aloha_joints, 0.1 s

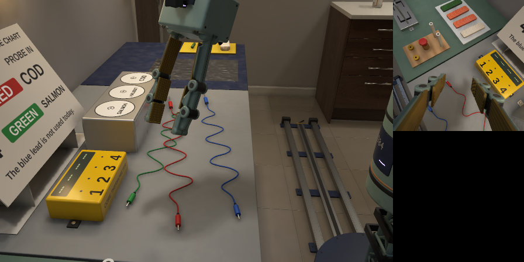R joints -20 27 118 48 20 107, 721 340 227, 25 36 -90, 76 -64 -5, 67. Torso joints 155. Base. Camera 607 932 526, 9 -87 -48, -100 -10 -1
[-0.344, 0.464, 2.051, 0.836, 0.354, 1.872, 0.38, 0.155, 0.000, 0.000, 0.000]

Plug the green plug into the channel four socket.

[-0.271, 0.532, 2.015, 0.988, 0.469, 1.542, 0.15, 0.155, 0.000, 0.000, 0.000]
